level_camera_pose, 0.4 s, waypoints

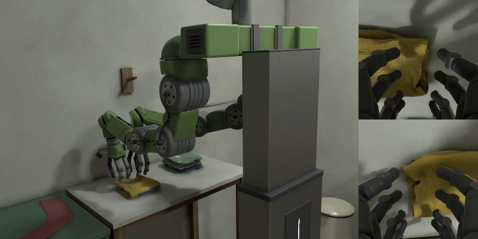R -213 523 1456, -7 99 -10, 60 -4 -80, 49, tips 19 -33 147, 18 33 147, -18 33 147, -18 -33 147. L -284 523 1403, 11 99 4, -60 3 80, 50, tips 19 33 147, 18 -33 146, -18 -33 147, -18 33 147. Base. Camera 579, -1 20 98, 100 4 0
R447631614493599490560496420049t500500500i500500500m500500500r500500500 L429631601511599504440503580050t500500500i500500500m500500500r500500500 B500500500

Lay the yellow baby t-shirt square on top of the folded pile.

R447638614497599486560490420049 L429638601515599499441510580050
